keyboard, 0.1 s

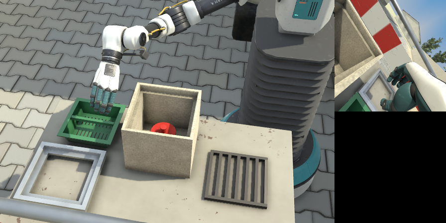R -194 942 935, -29 92 -27, 9 -25 -96, 41, tips 15 19 125, 21 75 125, 4 75 125, -12 75 122, -28 77 109. Base. Camera 1145, 0 72 70, 100 0 0

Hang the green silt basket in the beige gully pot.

> a12 f14 w12 e2 l1
